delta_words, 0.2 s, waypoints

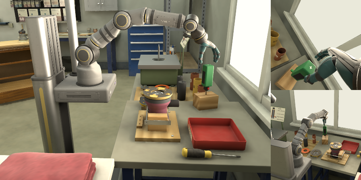R 354 274 1158, 3 100 1, 97 -3 24, 64, tips 13 1 104, 18 77 105, 3 77 105. Base. Camera 521, -1 34 94, 100 2 0

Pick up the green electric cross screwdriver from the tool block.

R right 3 down 28 near 2 ccw 1 close 1t500500500i500500500m500500500 B500500500
